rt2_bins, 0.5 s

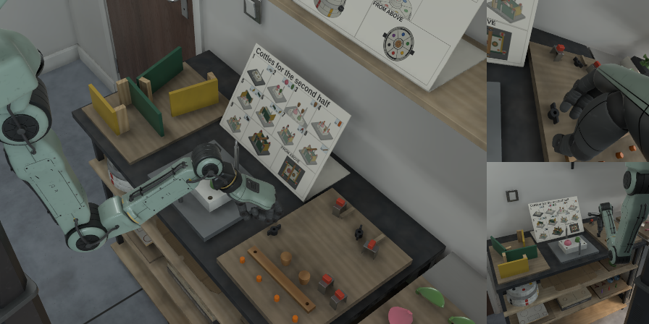R 498 -268 105, 1 0 -100, 64 -77 0, 37, tips 19 28 148, 31 84 150, 8 84 150, -13 48 79. Camera -315 -942 1434, 51 46 -73, 67 -75 0

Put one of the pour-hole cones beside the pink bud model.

0 113 46 123 126 126 80 179 128 128 128 128 127 129 128 129 129 128 128 129
